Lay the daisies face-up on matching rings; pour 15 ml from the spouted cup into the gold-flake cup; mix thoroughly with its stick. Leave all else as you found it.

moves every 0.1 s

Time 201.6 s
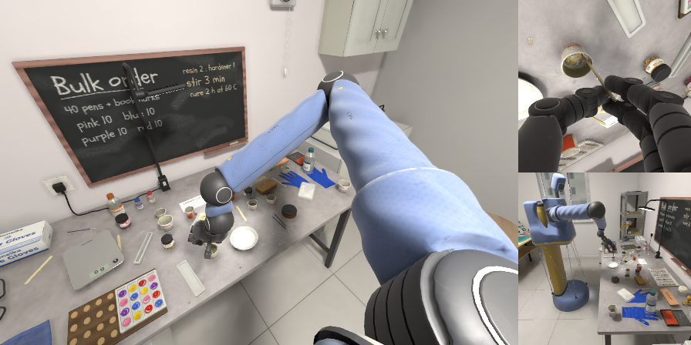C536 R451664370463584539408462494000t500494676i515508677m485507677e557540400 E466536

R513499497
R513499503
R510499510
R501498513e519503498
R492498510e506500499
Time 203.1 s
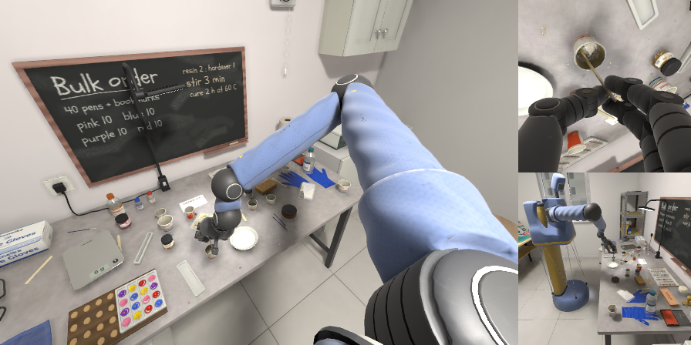C536 R456664373463584539408462494000t500494676i515508677m485507677e566541399 E466536

R486498502e491498501
R485498493e483498502
R490499486
R498499484
R508499488
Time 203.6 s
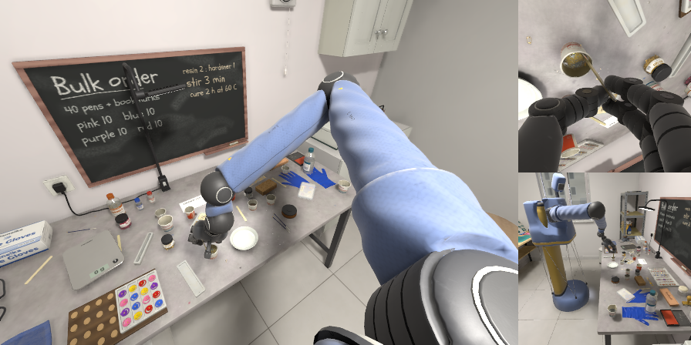C536 R451664370463584539408462494000t500494676i515508677m485507677e557540400 E466536

R514498495
R514498504
R510499511
R501499513
R491498510e505499499
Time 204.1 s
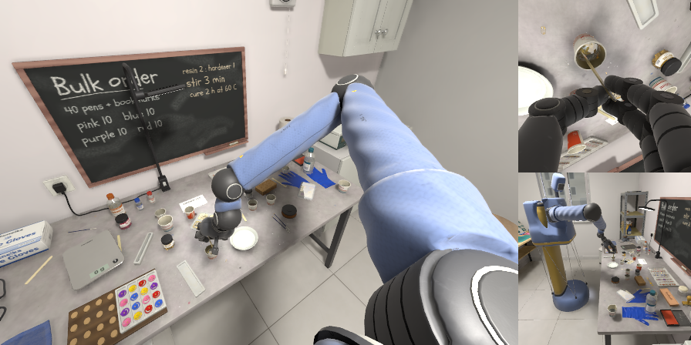C536 R456664374463584539408462494000t500494676i515508677m485507677e566542399 E466536

R485498502
R485499492
R491499486
R498498484
R507498488
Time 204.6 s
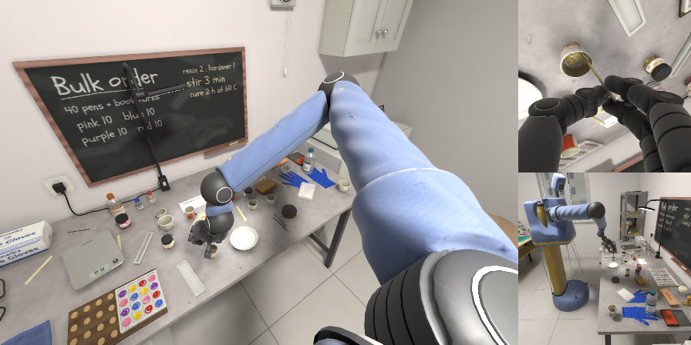C536 R451664370463584539408462494000t500494676i515508677m485507677e558540400 E466536

R514499495
R514499504e527502497
R510499510
R501498513500501500500
R491498510
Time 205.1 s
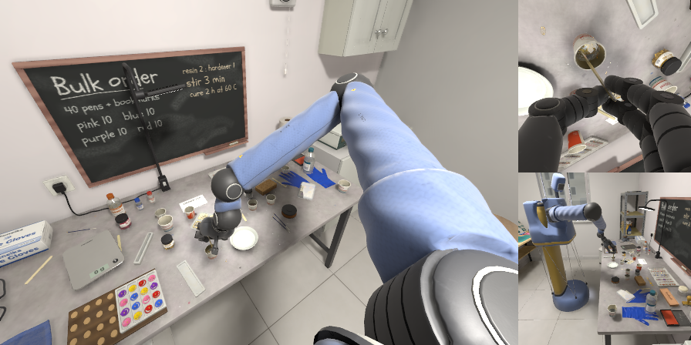C536 R455664374463584539408462495000t500494676i515508677m485507677e566541399 E466536

R486499502
R485499493
R490498486
R498498483
R508498487e503501500
